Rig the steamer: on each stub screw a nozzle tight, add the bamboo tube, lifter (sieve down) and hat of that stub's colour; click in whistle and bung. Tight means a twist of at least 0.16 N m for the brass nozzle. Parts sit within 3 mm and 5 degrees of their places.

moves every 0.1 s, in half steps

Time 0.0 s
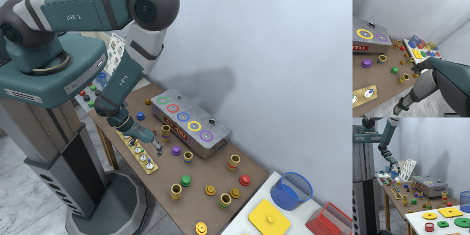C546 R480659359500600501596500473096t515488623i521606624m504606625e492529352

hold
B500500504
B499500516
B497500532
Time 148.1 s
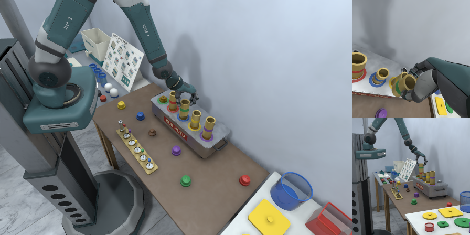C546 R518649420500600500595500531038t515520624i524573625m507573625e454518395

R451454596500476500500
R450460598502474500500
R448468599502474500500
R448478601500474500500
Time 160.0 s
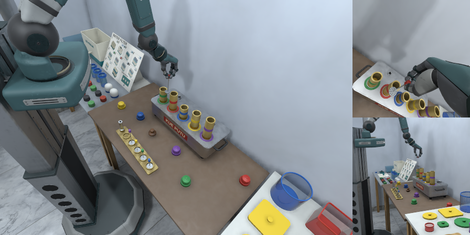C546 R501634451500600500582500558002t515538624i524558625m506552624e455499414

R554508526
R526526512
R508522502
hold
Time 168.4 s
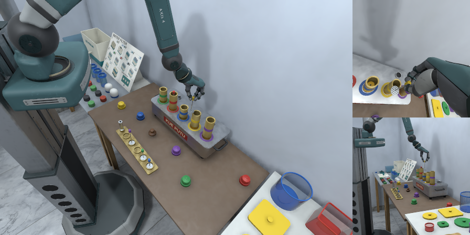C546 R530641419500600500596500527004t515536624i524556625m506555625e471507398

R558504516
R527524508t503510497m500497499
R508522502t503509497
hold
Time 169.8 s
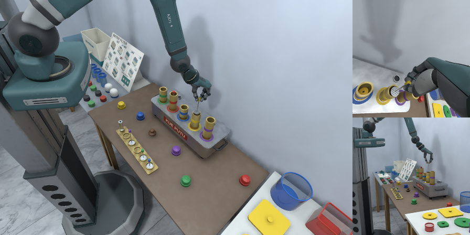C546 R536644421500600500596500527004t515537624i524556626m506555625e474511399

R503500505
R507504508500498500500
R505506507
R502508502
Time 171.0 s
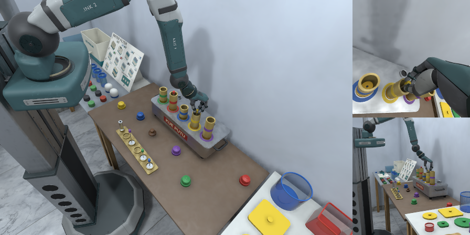C546 R536664421500600500596500527004t515537624i524556626m506555625e483527402

R498514500
hold
R500504500t502512496i498491496
Rt502513496i498490496m500496499
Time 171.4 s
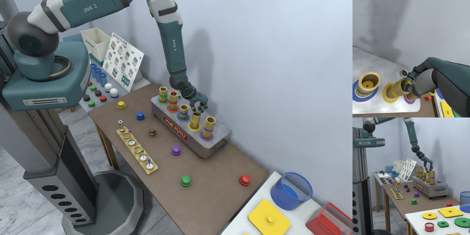C546 R536665421500600500596500527004t515536624i524556626m506554625e483528402

Rt502510497i499493497m500497499
Rt501503499i500498499m500499499
R500502500t500499500i500502501m500501500
R500500500t500497500i500504500m500504500
R500496500t500495500i499505500m500506500
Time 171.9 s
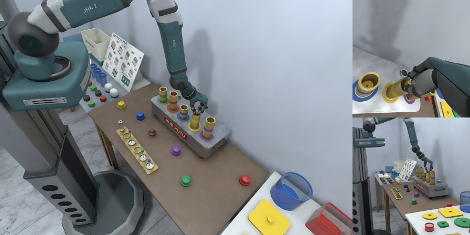C546 R536665421500600500596500527007t515534625i524558626m507556625e483528402

R500482500t500491500i499510499m500511500
R498466500t500494500i500507500m500508501
R484454488500502500500t500497500i500504500
R469456475500504500500
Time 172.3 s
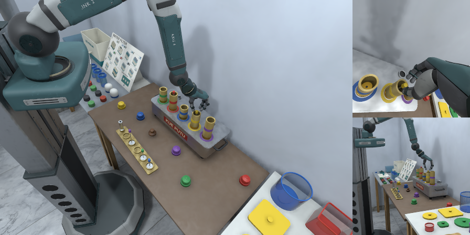C546 R535659420500600500596500527023t515528624i524566626m507565625e481522401

R450486459500506500500t500501500i500499500
R436524445500508500500
R431546440500510500500
R431554442500510502500
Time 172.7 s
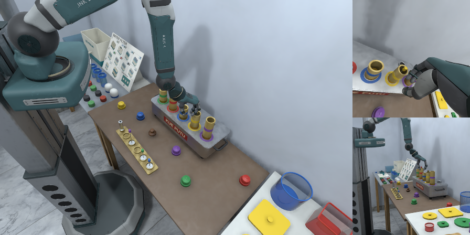C546 R522661410500600500598500521022t515528624i524565626m507566626e481521397

R431558442500510502500
R431558442500512500500
R431558440500512500500
R433558441500512500500
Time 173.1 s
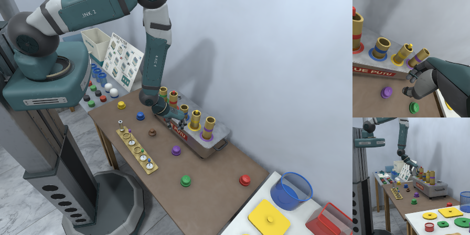C546 R507673397500600500599500513022t515528624i524565626m507566626e487533391

R433556441500514500500
R431556440500516500500
R431556442500518500500
R433558443500518500500
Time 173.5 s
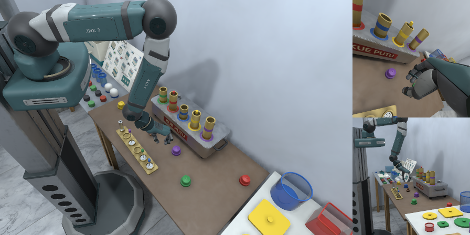C546 R492685385500600500600500501022t515528624i524565626m507566626e492549382

R438558446500518502500
R445556451500518502500
R460546465500514500500
R476536478498508500500
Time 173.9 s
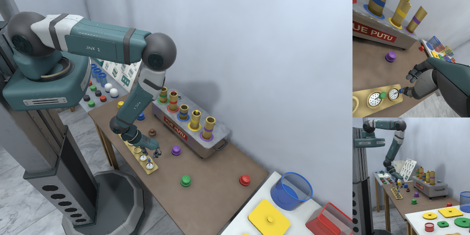C546 R481696377499600500599501489022t515528624i524565626m507566626e492565371

R490520490
hold
R500500500500500500500
hold
R500502500t500505500i500494500m500494500
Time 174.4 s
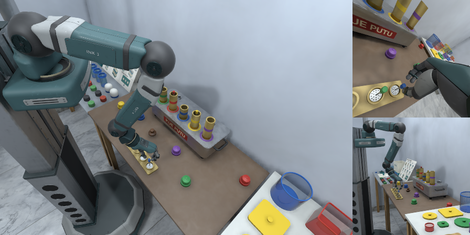C546 R480699375500600500599500487022t515529624i524565626m507565626e492569369

R500516500
R498530500t500505500i500494500m500494500
R500528500t500505500i500494500m500494500
R500520500t500505500i500494500m500494500
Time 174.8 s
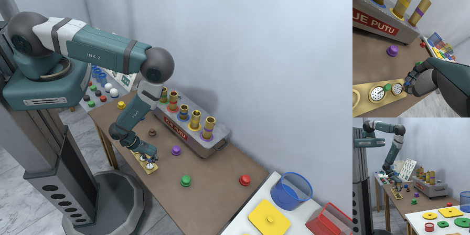C546 R479705375500600500599500487008t515535625i524557626m507558626e491573369

Rt500505500i500493500m500494500
Rt500502499i500497499m500498499
Rt501507498i499496498m500497498
R500502500t501512496i498495497m499496497
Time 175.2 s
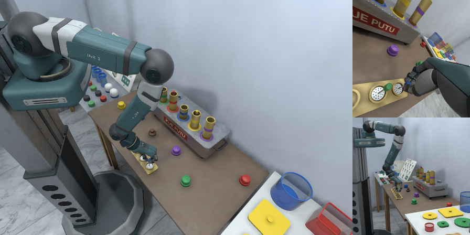C546 R479705375500600500599500487005t515535625i524555626m507555625e491574369

Rt502515495i498494497m499494497
hold
R500498500i498492497m500494497
R500482500
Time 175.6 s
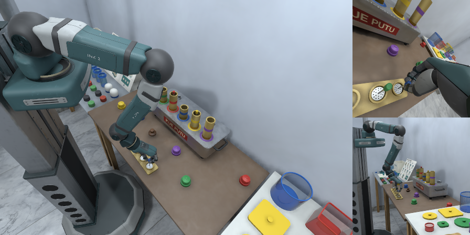C546 R479705375500600500599500487003t515537624i524556625m506555625e491574369

R502462502
R511440515500494500500
R520428531500488500500
R533428548500482500500
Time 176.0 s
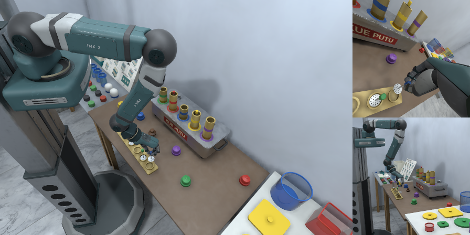C546 R483692379500600500600500493003t515537624i524555626m506555625e493562373

R542434562500476500500
R546438571500474500500
R549440578500474500500
R550442580502476500500
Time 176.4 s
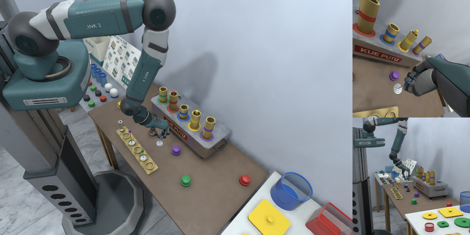C546 R493678394500600499599500512003t515537624i524555626m506555625e491543388

R552442581502478500500
R552440581500480500500
R552440581500480500500
R552440581500482500500
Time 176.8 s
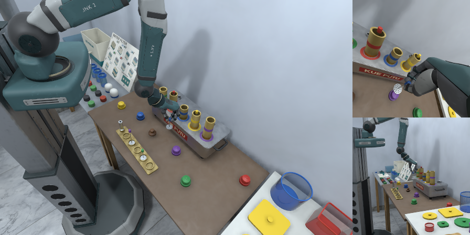C546 R504666411500600499596501527003t515537624i524555626m507555625e483527400

R552440581502484500500
R550440580502486500500
R552444581500486498500
R552460581500486498500
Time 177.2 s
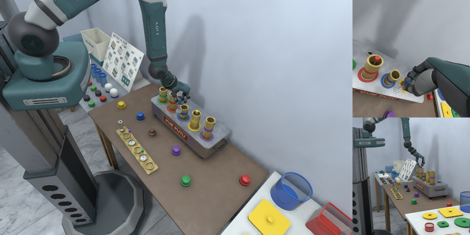C546 R516654428500600500593500538003t515537624i524555626m507555625e475515406

R547480576500488500500
R532506552
R515526526
R503522507
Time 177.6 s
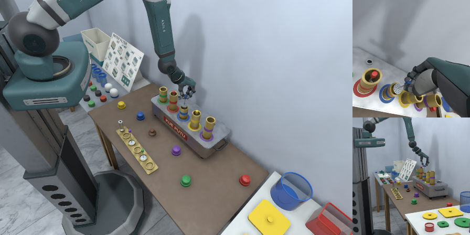C546 R521656437499600500591501541003t515537624i524555626m507555625e474518411

R500508502500500498500
hold
hold
R500506500500500500500
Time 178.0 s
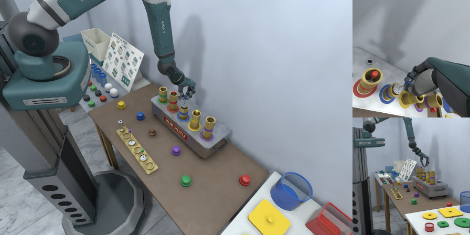C546 R521656437500600500591500542003t515537624i524555626m507555625e475519411

R502512500
R502518500
R500526500
R498546500
